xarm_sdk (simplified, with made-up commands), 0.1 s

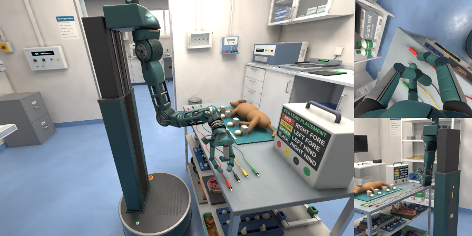R 405 -328 62, 10 -53 -84, -15 83 -54, 27, tips 0 29 106, 16 9 153, -16 9 153. Base. Camera 266 -830 518, -8 91 -42, 100 6 -5
arm.set_servo_cartesian([404.7, -327.7, 61.6, -147.0, 0.3, -169.4])
arm.set_gripper_position(158)
arm.move_thumb(0.0, 29.3, 106.1)
arm.move_index(15.9, 9.2, 153.1)
arm.move_middle(-15.9, 9.2, 153.1)
base.move(0.0, 0.0, 0.0)

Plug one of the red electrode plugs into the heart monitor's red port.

arm.set_servo_cartesian([406.2, -331.6, 54.6, -147.2, 0.2, -169.1])
arm.set_gripper_position(153)
arm.move_thumb(0.0, 29.2, 105.4)
arm.move_index(15.6, 9.1, 153.0)
arm.move_middle(-15.6, 9.1, 153.0)
base.move(-0.2, 0.0, 0.0)
